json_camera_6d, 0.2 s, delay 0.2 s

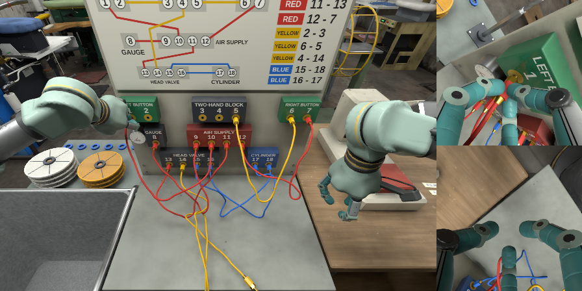R 291 140 506, 13 72 68, -93 32 -16, 28, tips 0 -22 147, 19 11 147, -19 11 147. L -261 -73 615, 2 -1 100, 2 -100 -1, 6, tips 0 6 144, 12 -8 146, -11 -6 146. Base. Head 0 40. Camera 1535, 0 -76 -65
{"right": {"position": [0.291, 0.140, 0.506], "rotation": [0.336, 0.610, -0.718, -0.933, 0.321, -0.164], "gripper": 0.028, "thumb": [0.000, -0.022, 0.147], "index": [0.019, 0.011, 0.147], "middle": [-0.019, 0.011, 0.147]}, "left": {"position": [-0.261, -0.073, 0.615], "rotation": [-1.000, -0.017, 0.016, 0.017, -1.000, -0.006], "gripper": 0.006, "thumb": [0.000, 0.006, 0.144], "index": [0.012, -0.008, 0.146], "middle": [-0.011, -0.006, 0.146]}, "base": [0.000, 0.000, 0.000], "head": [0.002, 0.703]}

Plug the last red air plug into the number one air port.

{"right": {"position": [0.291, 0.140, 0.507], "rotation": [0.336, 0.609, -0.718, -0.933, 0.321, -0.165], "gripper": 0.028, "thumb": [0.000, -0.022, 0.147], "index": [0.019, 0.011, 0.147], "middle": [-0.019, 0.011, 0.147]}, "left": {"position": [-0.263, -0.080, 0.619], "rotation": [-1.000, -0.011, 0.003, 0.010, -0.988, -0.152], "gripper": 0.022, "thumb": [0.001, -0.005, 0.137], "index": [-0.026, 0.009, 0.113], "middle": [0.025, 0.006, 0.116]}, "base": [0.000, 0.000, 0.000], "head": [0.002, 0.703]}
